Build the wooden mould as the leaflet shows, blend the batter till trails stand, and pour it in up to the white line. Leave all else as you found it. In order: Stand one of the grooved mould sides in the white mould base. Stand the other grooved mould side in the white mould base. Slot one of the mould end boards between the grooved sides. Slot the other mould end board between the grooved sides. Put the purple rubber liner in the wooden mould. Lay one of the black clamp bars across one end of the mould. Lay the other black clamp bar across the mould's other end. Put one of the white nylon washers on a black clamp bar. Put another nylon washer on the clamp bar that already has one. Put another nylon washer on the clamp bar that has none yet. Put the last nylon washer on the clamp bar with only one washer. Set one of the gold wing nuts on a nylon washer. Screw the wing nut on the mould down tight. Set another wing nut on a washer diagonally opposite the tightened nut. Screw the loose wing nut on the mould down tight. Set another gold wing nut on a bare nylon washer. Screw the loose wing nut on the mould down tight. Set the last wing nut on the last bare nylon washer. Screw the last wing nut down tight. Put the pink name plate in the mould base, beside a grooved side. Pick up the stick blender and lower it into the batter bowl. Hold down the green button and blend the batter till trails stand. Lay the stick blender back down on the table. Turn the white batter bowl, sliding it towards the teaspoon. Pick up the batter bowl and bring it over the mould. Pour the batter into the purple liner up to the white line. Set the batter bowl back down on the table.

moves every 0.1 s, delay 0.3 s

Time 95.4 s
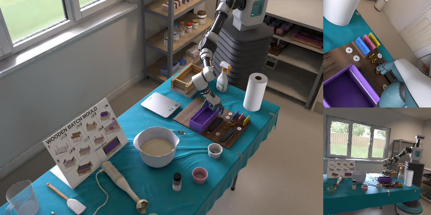C542 R575832612493600497593505463096t515488623i524606624m507605626r490540566l478539559e573773696

R486502502501515497500
R491501502500510498500
R496499501500505499500
hold
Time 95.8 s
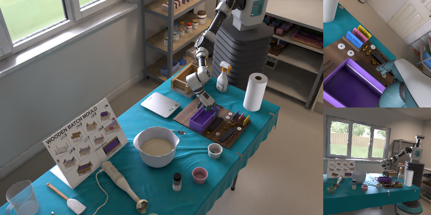C542 R567834612499600500582501443096t515488623i524606624m507605626r490540566l478539559e569772699

hold
R501498502
hold
hold
hold
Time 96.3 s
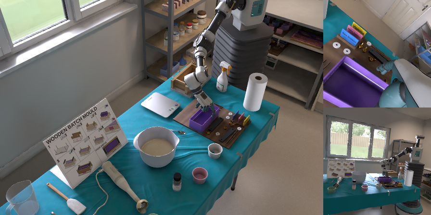C542 R566835613500600500578500438096t515488623i524606624m507605626r490540566l478539559e567772701

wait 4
R502500503
R502503504
R502508504
R501510503
R501509502
R501504502
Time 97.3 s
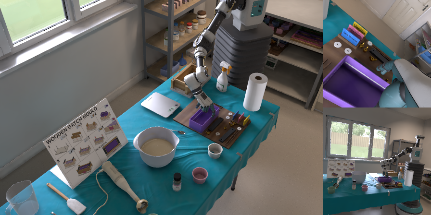C542 R566836613500600500578500438096t515488623i524606624m507605626r490540566l478539559e566773701

R501501502
hold
Rt500504501i500495501m500496500
hold
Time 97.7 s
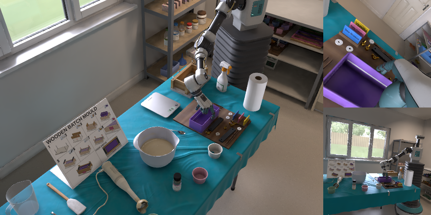C542 R566839613500600500578500438096t515488623i524606624m507605626r490540566l478539559e568773701

Rt500507501i500494501m500496500
Rt500507500i500499500m500496499
Rm500496500
Rt500502500i500499500m499500500
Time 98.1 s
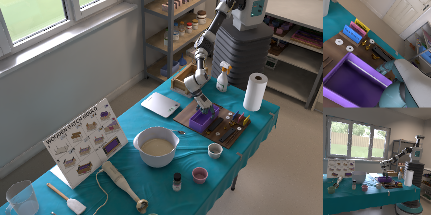C542 R566840613500600500578500438095t515492624i524602625m507602626r490540566l478539559e568774701

Rt500506502i499495501m500498501
Rt500510502i499493501m500495500r500500497l501501498
Rt500513502i499493501m500494500
Rl501501497
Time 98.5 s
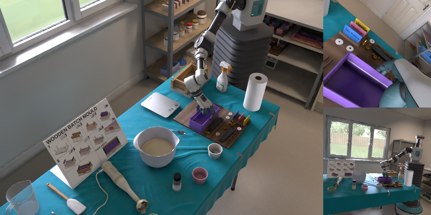C542 R566840613500600500578500438091t516495624i524601625m506601625r490540566l478539559e568774701

Rt500513501i500493501m500494500r500500497
Rt500512501l501500498
Rt500511501r500500497l500500498
hold
R501496502r500501497l500500498
R501493502t500511500i500493501m500493500l500501498
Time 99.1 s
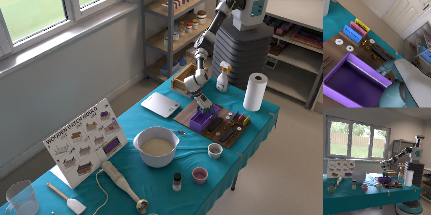C542 R566840613500600500578500438084t515499625i524598625m506598625r490540561l479540556e568774701

R502486505500498500500
R505477511500495500500r500501498l500501498
R510469520500490500500
R515463530500485501500
R519460537500482501500r500501499l500501499
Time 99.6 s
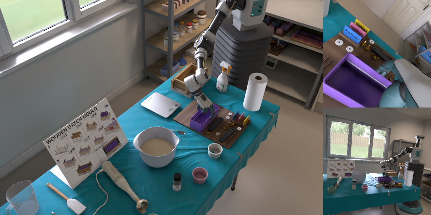C542 R566838614500600501579500439081t515500625i524596626m506597625r490541558l478541553e567774702

R521459540500480501500t500511500i499492500m500493500
R521460540501480500500
R520462538501481500500
R517468532501484500500t501512501i500494501
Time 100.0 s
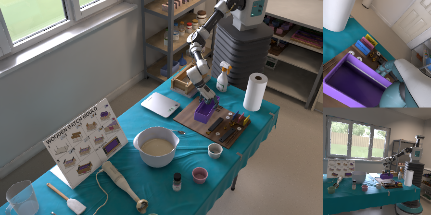C542 R571826623499600500588501453079t515501624i524595626m506596625r490542557l478541551e555770711

R512476523501489500500
R507485513501494500500
hold
R502496502
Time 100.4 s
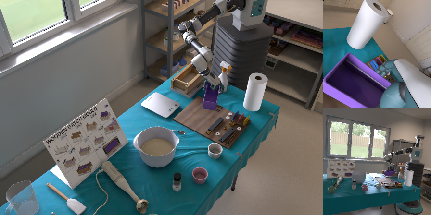C542 R578813638497600500597503477077t515501624i524594625m506594625r490543556l478542551e541754718

hold
hold
hold
hold
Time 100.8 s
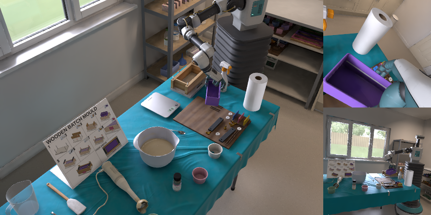C542 R580810641497600501598503482076t515503625i524594626m507594625r490543556l478542551e539748718

R500498500
hold
R500498500
hold
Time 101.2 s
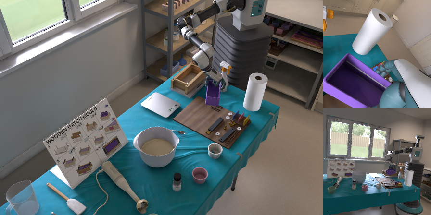C542 R580809641497600501598503482076t515503625i524594626m507594625r490543556l478542551e539748718

hold
hold
B498501496
B495505486
B489511470
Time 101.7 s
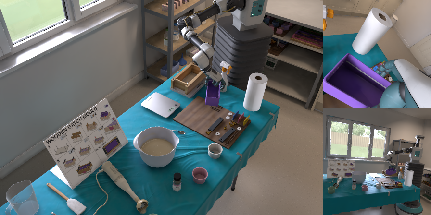C542 R580810641497600501598503482075t515503625i524593626m506594625r490543556l478542551e539748718

B484518454
R502495506499499500500 B480523442
B477526433
R501497502 B475528427
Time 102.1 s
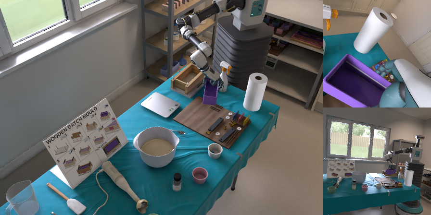C542 R575810645498600502597503478075t515503625i524593626m506594625r490543556l478542551e538748726

B475528427
B476527429
B478525435
B482521446
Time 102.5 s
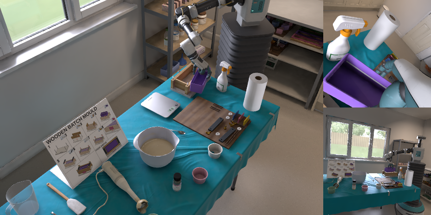C542 R561809675498600501592503461075t515503625i524593626m506594625r490543556l478542551e539748760

B486515459
B491509475
hold
hold
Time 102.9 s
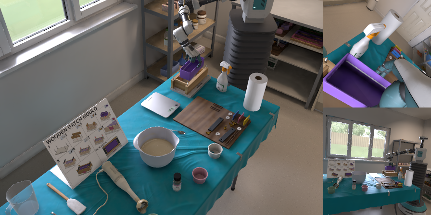C542 R552809706498600501583502444075t515503625i524593626m506594625r490543556l478542551e546748793

hold
hold
hold
hold
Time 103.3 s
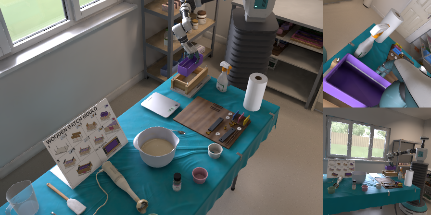C542 R550810714498600501580502441075t515503625i524593626m507594625r490543556l478542551e548749801

hold
hold
hold
R502508500
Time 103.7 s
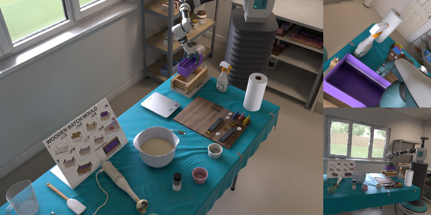C542 R550810713498600502581503441075t515503625i524593626m506594625r490543556l478542551e548748801

R502517500
R503524500
R502522500
R502514500
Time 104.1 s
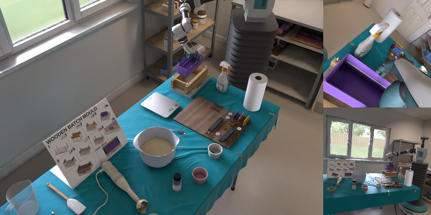C542 R550810713498600502580503441075t515503625i524593626m506594625r490543556l478542551e548749801

hold
hold
hold
R502499501
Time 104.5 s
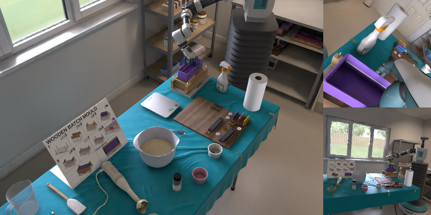C542 R550820713499600502580502441075t515503625i524593626m507594625r490543556l478542551e552759800

R501500501499500501500
R501501500
R501501500499500501500
R502502500499500501500
